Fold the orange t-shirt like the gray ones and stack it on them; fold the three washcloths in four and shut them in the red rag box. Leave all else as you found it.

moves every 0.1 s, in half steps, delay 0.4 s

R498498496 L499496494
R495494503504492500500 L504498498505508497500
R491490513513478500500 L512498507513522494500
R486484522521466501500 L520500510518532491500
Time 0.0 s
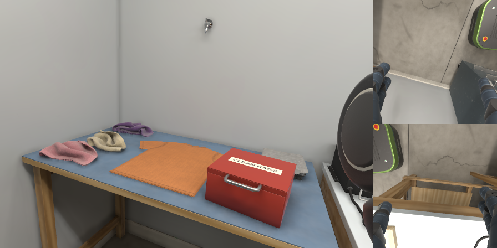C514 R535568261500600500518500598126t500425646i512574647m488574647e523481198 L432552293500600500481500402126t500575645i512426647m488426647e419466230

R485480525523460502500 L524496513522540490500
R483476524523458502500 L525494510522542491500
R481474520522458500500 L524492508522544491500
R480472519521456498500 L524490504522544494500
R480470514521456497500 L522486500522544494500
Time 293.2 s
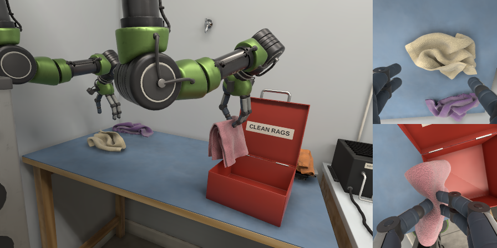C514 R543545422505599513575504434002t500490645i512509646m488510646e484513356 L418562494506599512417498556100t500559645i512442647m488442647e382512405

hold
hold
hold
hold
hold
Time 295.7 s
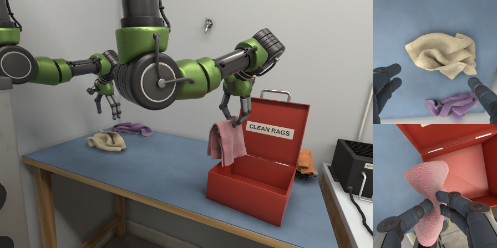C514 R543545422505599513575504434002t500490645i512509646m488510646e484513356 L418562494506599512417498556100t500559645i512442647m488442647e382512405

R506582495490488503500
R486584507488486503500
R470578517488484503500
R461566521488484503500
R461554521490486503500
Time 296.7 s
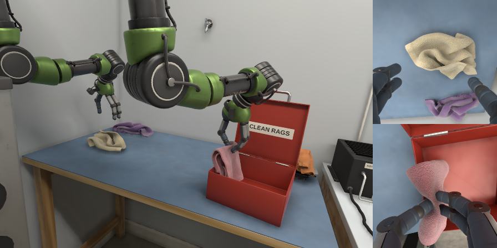C514 R542568422501600502584500445002t500490645i512509646m488510646e488512360 L418562494506599512417498556100t500559645i512442647m488442647e382512405

R566570457505500511500
R560568460505500511500
R551562464505500511500
R543554470505500511500
R535542476504500509500
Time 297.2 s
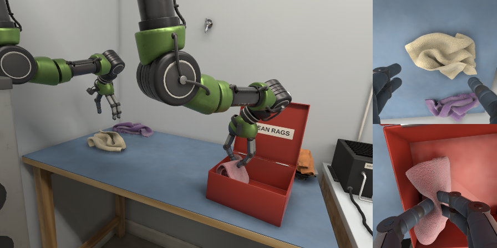C514 R552580416496600501585504448002t500490645i512509646m488510646e497510363 L418562494506599512417498556100t500559645i512442647m488442647e382512405

R521526483
R509512491
hold
R499500498500500500500
hold
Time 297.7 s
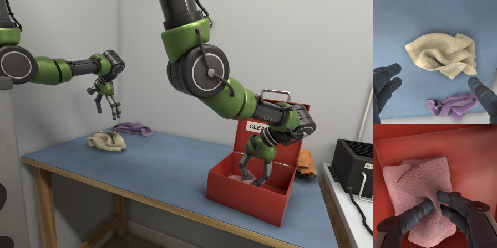C514 R562592410488599505584513448002t500490645i512509646m488510646e511506366 L419562494506599512417498556100t500559645i512442647m488442647e382512405

hold
R504484500498500496500
R509466500497500493500
R514446497495504489500
R518430491493508486500
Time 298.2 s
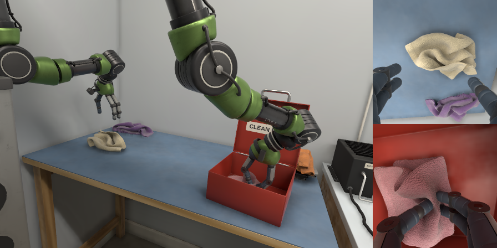C514 R562593410487599505584514448002t500490645i512509646m488510646e512505366 L418562494506599512417498556100t500559645i512442647m488442647e382512405

R523420484492510484500
R528414480491510482500
R532416478492508479500
R537422475490504476500
R541438471490502476500
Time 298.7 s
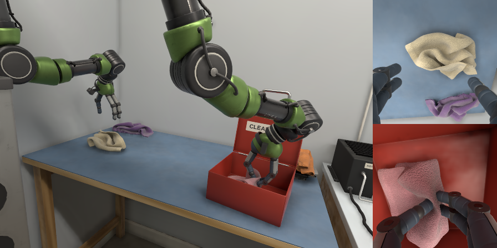C514 R565585409494600502584507446002t500490644i512509646m488510646e507507364 L419562494506599512417498556100t500559645i512442647m488442647e382512405

R545456469489502477500
R547476468490500480500
R549494467492500484500
R546510471494500487500
R541520474496500491500
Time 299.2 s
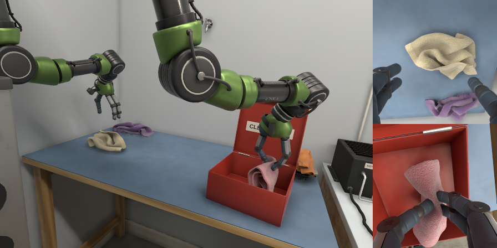C514 R573570404509600496581491442002t500491644i512509646m488510646e503509362 L418562494506599512417498556100t500559645i512442647m488442647e382512405

R530528479
R515528486
R494522501
R472514516
R450510529
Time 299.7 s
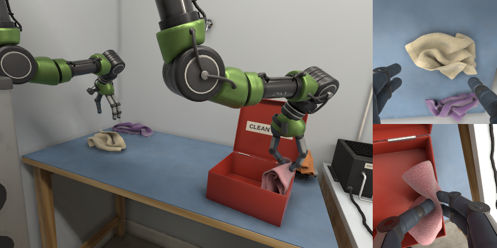C514 R583570398518598492580481443002t500491644i512509646m488510647e506508362 L419562494506599512417498556100t500559645i512442647m488442647e382512405

R435510536
R429516541
R427526542
R428538539500496500500
R433548537500492500500
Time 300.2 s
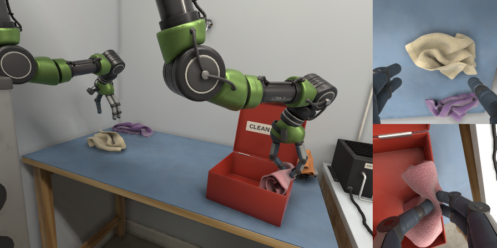C514 R580574400519598491580480443002t500491644i512509646m488510647e503509362 L418562494506599512417498556100t500559645i512442647m488442647e382512405

R441554533498490501500
R446558531498490501500
R453556527498492501500
R460554522
R468546516
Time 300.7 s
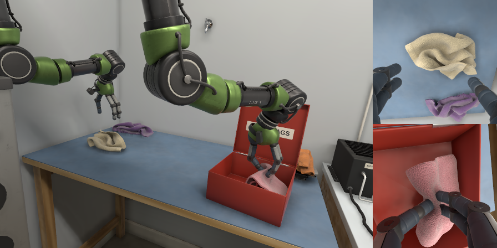C514 R566581409519598491581479445002t500491644i512510646m488510647e495511362 L418562494506599512417498556100t500559645i512442647m488442647e382512405

R477536511
R485522505
hold
R496504500
hold
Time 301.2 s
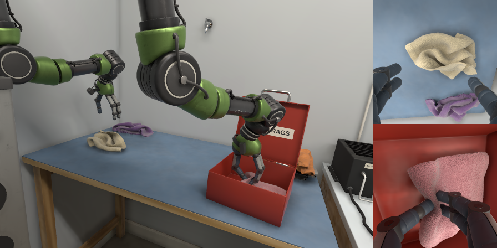C514 R558592413519598491583479449002t500491644i512510646m488510646e493511362 L418562494506599512417498556100t500559645i512442647m488442647e382512405

hold
hold
hold
hold
hold
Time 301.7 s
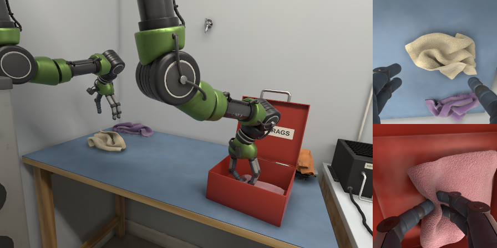C514 R557594414519598491583479449002t500491644i512510646m488510646e493511363 L418562494506599512417498556100t500559645i512442647m488442647e382512405

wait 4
Rt500518490i500485492m500484492
Rt500505497i500496497m500496497
Rt500490501i500508500m500508500
Rt500486502i500512501m500511500
Rt500485502i500512501m500511500
Rt500488501
Rt500496500i500503500m500503500
Rt500501500
R500496500t500502499i500499499
R499494498t500505498i500496499m500497499
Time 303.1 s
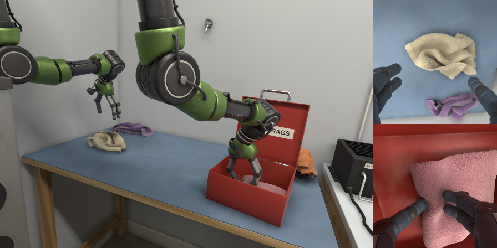C514 R557594414519598491583479449029t500475646i512522647m488522646e493511363 L418562494506599512417498556100t500559645i512442647m488442647e382512405

R501492497t500509497i500493498m500493498
R501490497i500493499
R501486497i500495499
R501478497t500502500m500498500
R501468497t500500501i500499500
R499458498t500498501i500501500m500501501
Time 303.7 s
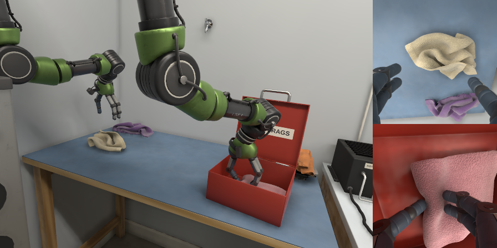C514 R557593414519598491583479449019t500482643i512517645m488518645e493511362 L418562494506599512417498556100t500559645i512442647m488442647e382512405

R499450498502502499500t500498501i500501501
R498446496503504501500t500498501m500501501
R498444496504508503500i500501501
R496440497504510505500t500499501m500501501
R496436497506510504500
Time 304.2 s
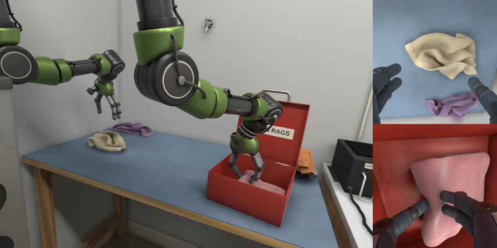C514 R557587414519598491583479449018t500482644i512516645m488517645e492511362 L418562494506599512417498556100t500559645i512442647m488442647e382512405

R494434496506512504500t500496501i500505501m500504501
R491432495507516505500
R486434498508520507500t500497500i500504500m500503500
R474434501511522508500
R461434506512526507500
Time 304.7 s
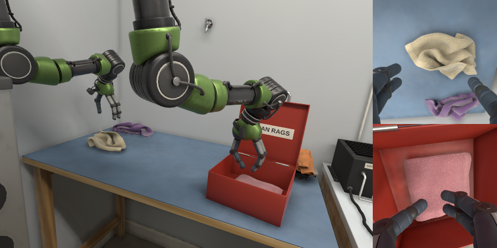C514 R557575414516598494580483443022t500480645i512518646m488519647e490512360 L418562494506599512417498556100t500559645i512442647m488442647e382512405

R442436513513528509500
R429438519513530509500
R419446521514530511500
R416454523514530511500
R416464523514530511500
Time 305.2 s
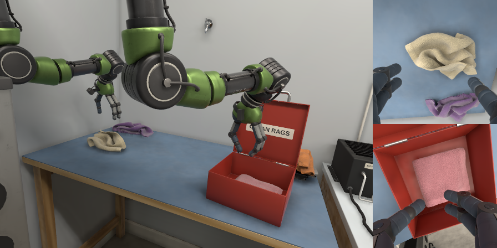C514 R551562415511599499571491430028t500477645i512522646m488522647e485512357 L418562494506599512417498556100t500559645i512442647m488442647e382512405

R419472521516532510500
R425480519516532510500
R428484517516530510500
R433488517514528511500
R435490516513526509500
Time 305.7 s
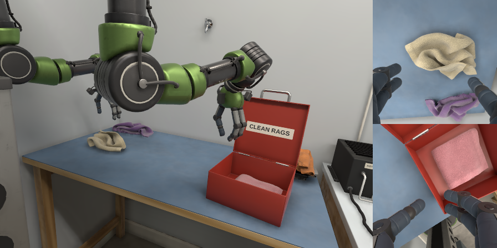C514 R535553420505600506554503416028t500477645i512522646m488522647e475513350 L418562494506599512417498556100t500559645i512442647m488442647e382512405

R439494516513524509500
R444496514512522507500
R458496509510518506500
hold
hold
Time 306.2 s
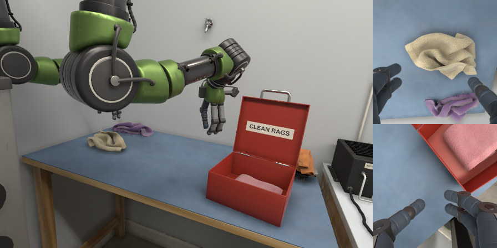C514 R522551424500599515536514408028t500477645i512522646m488522647e466512341 L418562494506599512417498556100t500559645i512442647m488442647e382512405

R496500500
hold
hold
R501498497500498500500m500499500
R513500494499494498500t500502500i500498500m500498500
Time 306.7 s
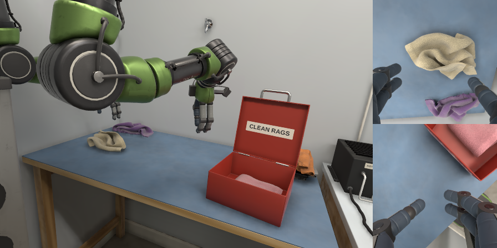C514 R516551425499598519529519406028t500477645i512522646m488522647e462510336 L418562494506599512417498556100t500559645i512442647m488442647e382512405

R526500490497490499500t500506499i500496499m500495499
R540504485496488497500t500502500i500499500m500498500
R548506484495486498500t500499500m500501500
R554508483495482498500
R557510481495480498500
R561514479495478498500
R563518478495478498500
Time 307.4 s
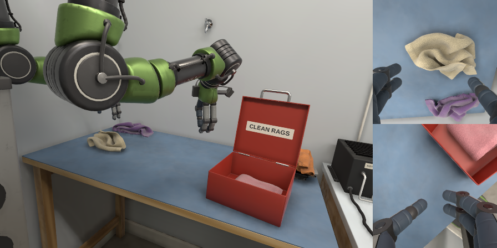C514 R521551424499598518533517407022t500480645i512520646m488519646e465511340 L418562494506599512417498556100t500559645i512442647m488442647e382512405

R565520477494476496500
R565524477494476496500
R565526477494474496500
R565528477494472496500
R567532478492470497500
